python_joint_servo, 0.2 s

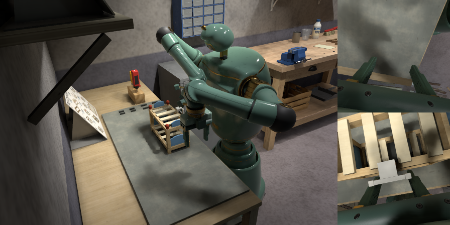R joints 148 0 -111 132 -112 75 108, 369 2 133, 45 0 -89, 0 -100 0, 57. L joints 123 64 -90 113 -121 128 -85, 461 309 199, 0 0 -100, -100 1 0, 74. Torso joints 212. Base. Camera 852 991 763, -33 -81 -48, -91 41 -7
right.servo_j([2.578, 0.007, -1.937, 2.310, -1.958, 1.306, 1.890])
right.gripper.move(0.057)
left.servo_j([2.140, 1.111, -1.572, 1.977, -2.115, 2.228, -1.485])
left.gripper.move(0.074)
torso.move(0.212)
base.move(0.000, 0.000, 0.000)

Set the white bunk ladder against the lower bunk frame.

right.servo_j([2.577, 0.011, -1.941, 2.308, -1.960, 1.304, 1.883])
right.gripper.move(0.047)
